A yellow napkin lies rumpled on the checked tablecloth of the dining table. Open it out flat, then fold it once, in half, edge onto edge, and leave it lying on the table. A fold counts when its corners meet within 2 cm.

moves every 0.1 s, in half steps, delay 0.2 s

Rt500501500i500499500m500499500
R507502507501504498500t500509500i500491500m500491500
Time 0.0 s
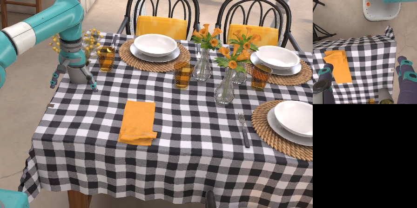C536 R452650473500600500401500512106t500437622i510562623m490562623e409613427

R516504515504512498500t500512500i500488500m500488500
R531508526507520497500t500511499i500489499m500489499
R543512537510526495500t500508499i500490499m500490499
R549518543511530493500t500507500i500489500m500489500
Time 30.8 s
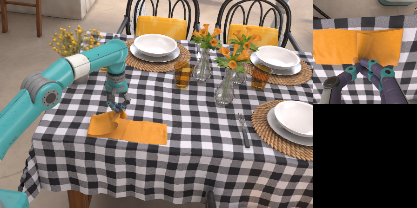C536 R484690501504600504400504506000t500489621i510498622m490497622e434641452

R557534496509500486500
R557536496509498486500
R560536495509498486500
R558534494509498486500
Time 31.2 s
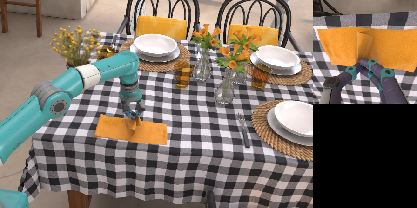C536 R497697500513599510401512507000t500489621i510498622m490497622e440647451

R555536495509498486500
R557536496509500486500
R553532495507500488500
R540526497506500490500
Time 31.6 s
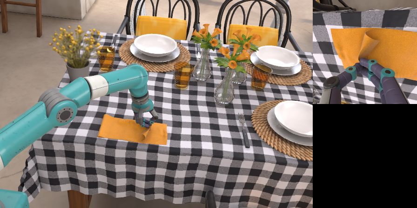C536 R509705499522596516402521506000t500489621i510498622m490497622e445652449

R525516497504500493500t500506498i500497498m500497498
Rt500501499i500506500m500506500
Rt500495501i500516501m500517501
Rt500492501i500519501m500518501
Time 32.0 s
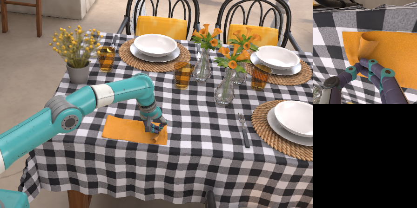C536 R517710498527594520404526507000t500489621i510498622m490498622e448658448

Rm500516501
hold
Rm500504500
hold
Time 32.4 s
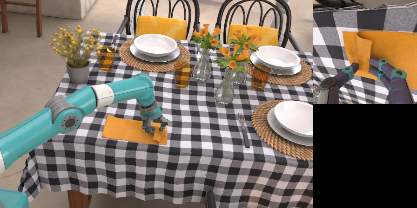C536 R517710498527594520404526507020t500482622i510516623m490516623e448658448

hold
hold
hold
R500488500t500496500i500504500m500504500
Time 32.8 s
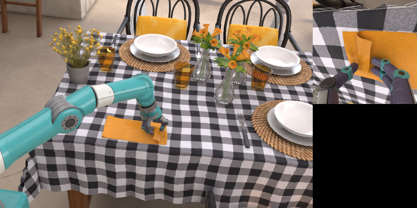C536 R517710498527594520404526507022t500481622i510518623m490517623e448658448

R497472501t500495500m500505500
R493456500501498498500t500489500i500511500m500511500
R486446500
R472446499498500503500
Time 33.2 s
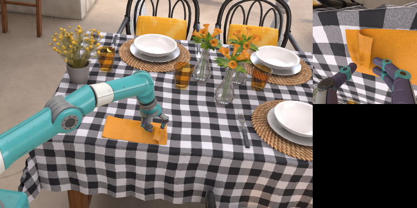C536 R517706498527594520404526507029t500478622i510521623m490521623e448658448

R461450499496500507500
R452454498494500510500
R450458497493500512500
R461468499495500511500
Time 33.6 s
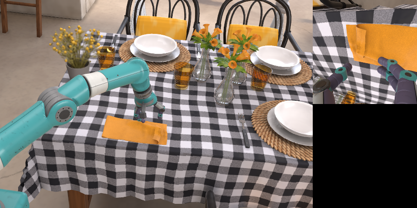C536 R509693498524595518403523506045t500470622i510529623m490529623e444648448

R472476499497500508500
R484488499
hold
hold
